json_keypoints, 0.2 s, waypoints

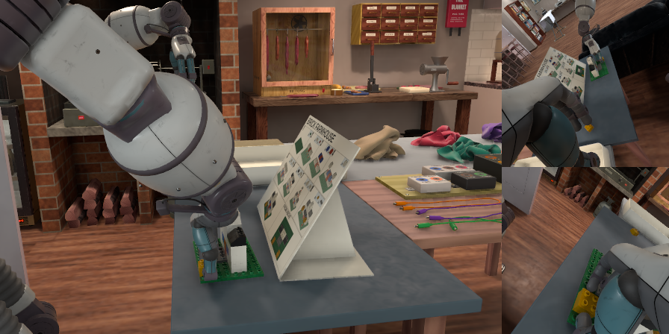R 424 -351 793, 2 1 -100, 23 97 1, 23, tips 25 27 133, 26 87 135, 9 55 80. L 581 297 1107, 0 0 -100, -1 100 0, 46, tips 22 -25 153, 33 -91 155, 9 -91 154. Base. Camera 166 -1130 1224, 40 88 -26, 91 -42 -2
{"right": {"points": [422.0, -351.6, 912.7, 418.9, -371.7, 792.5, 429.0, -329.6, 793.0], "thumb": [24.7, 27.3, 133.0], "index": [26.0, 87.3, 134.8], "middle": [8.9, 54.8, 80.2]}, "left": {"points": [581.1, 296.1, 1227.1, 580.9, 329.7, 1107.2, 581.7, 263.5, 1106.9], "thumb": [21.5, -24.6, 152.9], "index": [33.4, -91.2, 154.7], "middle": [9.3, -91.2, 154.0]}, "base": [0.0, 0.0, 0.000]}

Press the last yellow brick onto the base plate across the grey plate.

{"right": {"points": [422.5, -349.9, 924.6, 417.9, -375.7, 804.5, 429.8, -323.9, 804.7], "thumb": [23.7, 21.0, 137.0], "index": [24.5, 95.2, 137.2], "middle": [8.9, 55.3, 88.8]}, "left": {"points": [581.2, 296.4, 1226.5, 581.0, 330.0, 1106.7, 581.7, 264.0, 1106.4], "thumb": [21.7, -24.7, 153.0], "middle": [9.3, -91.0, 154.0]}, "base": [-0.1, 0.0, 0.000]}
